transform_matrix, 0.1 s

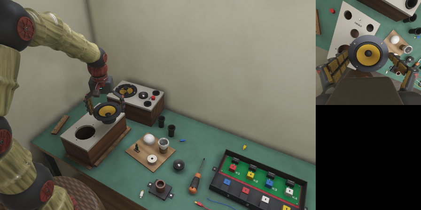R 474 181 236, 2 -1 -100, 59 -80 2, 127. Base. Camera -30 -477 954, 61 45 -65, 59 -81 0
matrix: 0.804 0.595 0.016 0.474 0.595 -0.804 -0.007 0.181 0.009 0.015 -1.000 0.236; gripper: 0.127
base: 0.000 0.000 0.000

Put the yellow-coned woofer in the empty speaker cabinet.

matrix: 0.749 0.663 0.010 0.432 0.663 -0.749 0.000 0.221 0.007 0.007 -1.000 0.233; gripper: 0.115
